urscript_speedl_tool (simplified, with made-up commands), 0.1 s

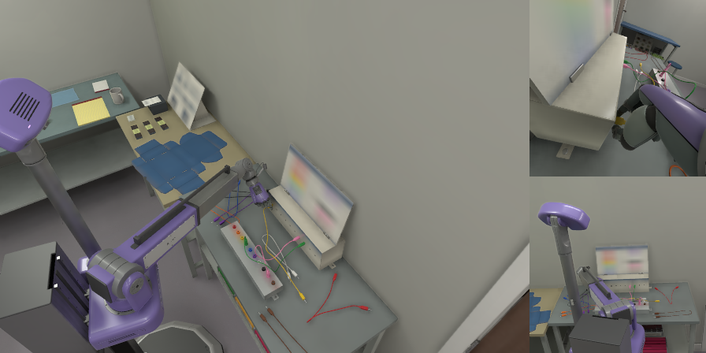R -15 1318 1151, 32 94 12, 33 1 -94, 0, tips 9 39 119, 15 71 123, 6 33 72, -8 29 65, -18 30 57. Base. Camera 1392, -2 70 71, 100 3 0

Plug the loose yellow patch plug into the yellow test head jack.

speedl(in_tool([0.000, 0.000, 0.000, 0.00, 0.00, 0.00]), a=5)
rq_move(229)
set_thumb([0.000, 0.000, 0.000])
set_index([0.004, -0.023, 0.002])
set_middle([-0.009, 0.003, 0.031])
set_ring([-0.001, -0.005, -0.010])
set_little([0.002, -0.003, -0.010])
set_base([0.000, 0.000, 0.00])
